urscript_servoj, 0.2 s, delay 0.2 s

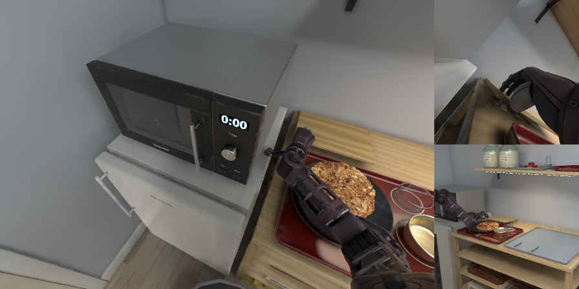R joints 15 38 -23 90 -40 -60 88, 565 -400 858, 54 -45 -71, 50 -51 70, 16, tips 14 25 104, 22 51 104, 4 55 104, -10 53 101, -24 51 92. Torso joints 663. Base. Head -10 48. Camera 127 -14 1382, 65 -11 -75, -17 -98 0
servoj([0.2579, 0.6546, -0.3930, 1.5641, -0.7045, -1.0524, 1.5288])
rq_move(206)
set_thumb([0.014, 0.025, 0.104])
set_index([0.022, 0.051, 0.104])
set_middle([0.004, 0.055, 0.104])
set_ring([-0.010, 0.053, 0.101])
set_little([-0.024, 0.051, 0.092])
set_torso([0.663])
set_base([0.000, 0.000, 0.0000])
set_head([-0.1745, 0.8461])

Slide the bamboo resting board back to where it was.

servoj([0.2808, 0.6536, -0.3819, 1.5435, -0.5548, -1.0518, 1.4563])
rq_move(239)
set_thumb([0.019, 0.063, 0.082])
set_index([0.016, 0.034, 0.097])
set_middle([0.004, 0.042, 0.099])
set_ring([-0.010, 0.048, 0.099])
set_little([-0.023, 0.051, 0.092])
set_base([0.000, 0.000, -0.0001])
